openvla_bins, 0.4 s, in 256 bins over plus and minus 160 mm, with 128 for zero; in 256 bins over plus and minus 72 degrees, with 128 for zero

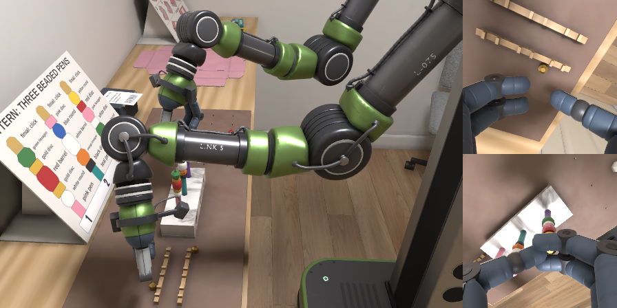R -111 -36 931, -1 82 57, 63 -44 64, 0, tips 0 -2 126, 12 2 127, -12 2 127. L -152 201 756, 0 82 58, 24 56 -79, 19, tips 0 18 129, 12 -17 131, -12 -17 130. Base. Camera 666, 0 -82 -57

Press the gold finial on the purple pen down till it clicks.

128 123 125 128 128 128 0 128 124 130 128 132 130 128 132 130 128 128 128 128 128 128 38 128 128 128 128 128 128 128 128 128 128 128 128
